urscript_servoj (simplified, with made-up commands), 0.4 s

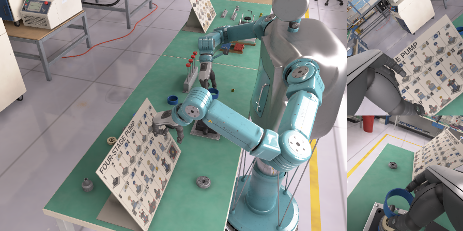R joints 61 42 -62 125 81 -65 18, 335 -40 1001, -33 18 -93, 47 88 0, 34, tips 15 13 124, 15 79 125, 6 45 62. L joints 61 69 -33 96 87 -77 2, 506 386 1108, -4 -13 -99, -94 34 -1, 45, tips 16 -6 124, 15 -88 126, 6 -43 74. Torso joints 337. Base. Camera 456 1137 1783, 3 -79 -62, -100 -4 0
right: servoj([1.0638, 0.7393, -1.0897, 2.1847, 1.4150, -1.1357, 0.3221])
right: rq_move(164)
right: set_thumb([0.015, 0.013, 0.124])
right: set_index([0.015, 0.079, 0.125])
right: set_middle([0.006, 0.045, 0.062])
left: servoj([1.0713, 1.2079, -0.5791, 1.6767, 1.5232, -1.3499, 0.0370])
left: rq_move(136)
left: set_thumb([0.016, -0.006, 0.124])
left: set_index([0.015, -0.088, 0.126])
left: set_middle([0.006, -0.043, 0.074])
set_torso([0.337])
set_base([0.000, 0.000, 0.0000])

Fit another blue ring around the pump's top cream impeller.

right: servoj([1.0493, 0.7297, -1.0976, 2.1634, 1.4045, -1.1218, 0.3047])
right: rq_move(204)
right: set_thumb([0.016, 0.030, 0.122])
right: set_index([0.016, 0.063, 0.123])
left: set_thumb([0.016, -0.005, 0.124])
set_base([0.000, 0.000, 0.0001])
